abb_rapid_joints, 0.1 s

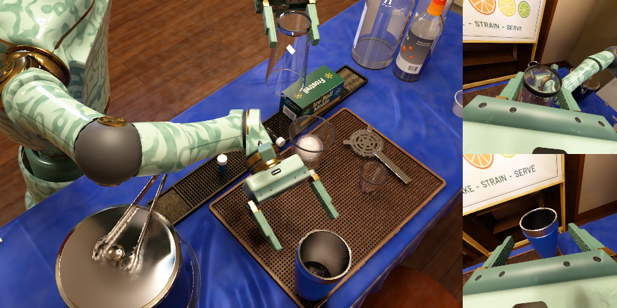R joints -42 138 40 105 76 -115 -16, 654 -437 162, 53 -80 -28, -84 -55 -1, 110. L joints 138 9 -107 72 -12 30 -66, 622 -169 355, 16 -95 -28, -99 -17 1, 63. Torso joints 143. Camera 544 -777 840, -3 59 -81, 100 6 0
T_ROB_R: MoveAbsJ [-41.5,137.5,40.2,105.4,75.8,-115.2,-16.2], vmax, fine, tool0;
T_ROB_R: g_MoveTo 109.6;
T_ROB_L: MoveAbsJ [137.7,8.7,-107.2,72.1,-11.6,30.0,-66.1], vmax, fine, tool0;
T_ROB_L: g_MoveTo 63.4;
Set_torso [143.0];

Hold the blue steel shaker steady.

T_ROB_L: MoveAbsJ [137.8,8.7,-107.2,72.2,-11.6,30.0,-66.1], vmax, fine, tool0;
T_ROB_L: g_MoveTo 53.4;
